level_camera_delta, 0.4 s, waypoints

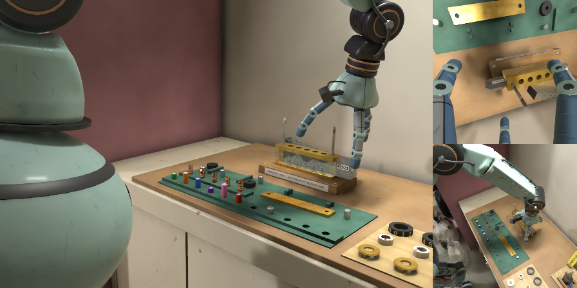R 255 234 888, -14 97 19, -11 -21 97, 142, tips 0 -83 147, 71 41 147, -70 40 147. Base. Camera 341, 0 26 97, 100 -1 0

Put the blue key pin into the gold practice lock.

R496480500500498500471t500517500i484491500m517491500 B500500500
